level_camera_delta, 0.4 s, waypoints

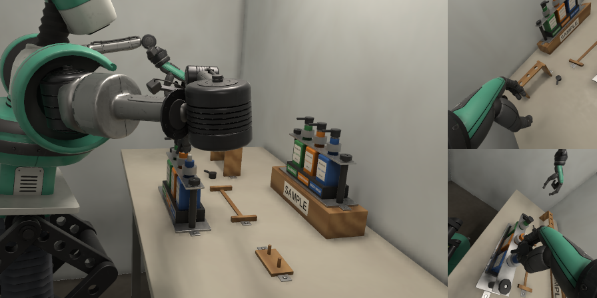R -78 300 1059, -1 100 3, -20 -3 98, 0, tips 14 44 121, 23 52 124, 6 52 121, -10 43 56, -22 42 50. L -146 261 1521, 0 100 0, -100 0 -7, 45, tips 15 -17 124, 24 -77 125, 6 -77 126, -10 -40 66, -22 -39 59. Base. Camera 1293, 2 27 96, 100 -6 0

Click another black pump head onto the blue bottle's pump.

R500489500500500500501t502500501i499494498m500502501r500500500l501499500 L500500500500500500501t500500500i500500500m500500500l500500500 B500500500
